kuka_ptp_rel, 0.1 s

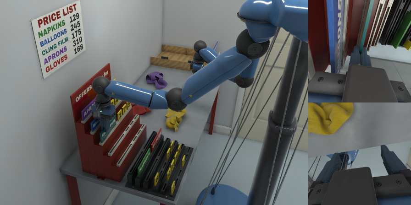R joints 24 -4 118 0 -114 -23, 371 -342 212, 0 0 -100, 0 -100 0, 94. L joints 13 39 65 0 -104 -103, 640 344 262, 0 0 -100, -100 0 0, 5. Torso joints 845. Base. Camera 66 1286 1097, 28 -79 -54, -94 -34 1

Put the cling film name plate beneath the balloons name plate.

L: PTP_REL {A1 0.00, A2 -0.10, A3 -0.32, A4 0.00, A5 0.42, A6 0.00}
L: GRIP(0.0)
